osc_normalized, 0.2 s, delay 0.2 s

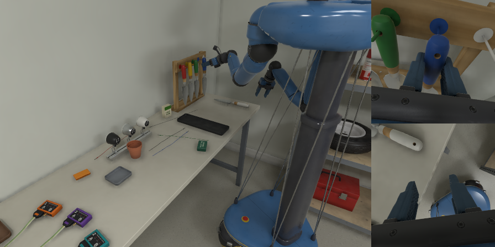R 435 -207 143, 34 1 -94, -47 -86 -17, 52. L 796 23 299, 82 41 -40, 45 -89 -1, 29. Base. Camera -664 994 779, 76 -42 -49, -49 -87 -1

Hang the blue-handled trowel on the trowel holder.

[0.000, 0.000, 0.000, 0.000, 0.000, 0.000, -0.11, 0.043, 0.022, -0.006, 0.000, 0.000, 0.000, 0.99, 0.000, 0.000, 0.000]
